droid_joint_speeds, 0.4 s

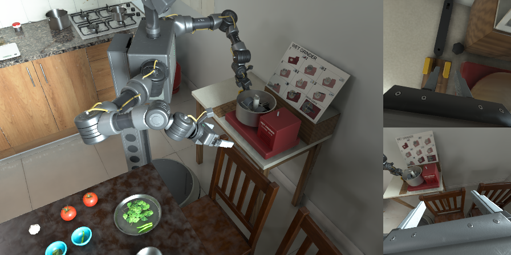R joints 76 118 -57 120 -48 35 -99, 355 -531 501, 68 44 -59, 58 -81 5, 110. L joints 89 28 -124 98 -61 -28 12, 562 286 124, 33 21 -92, 52 -85 0, 35. Torso joints 801. Base. Camera 296 -1383 1314, -4 74 -67, 100 4 -1

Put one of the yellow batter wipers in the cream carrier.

[0.00, 0.00, 0.00, 0.00, 0.00, 0.00, 0.00, 0.00, -0.13, -0.02, -0.02, -0.17, 0.13, -0.04, -0.13, 0.70, 0.000, 0.000, 0.000, 0.000]
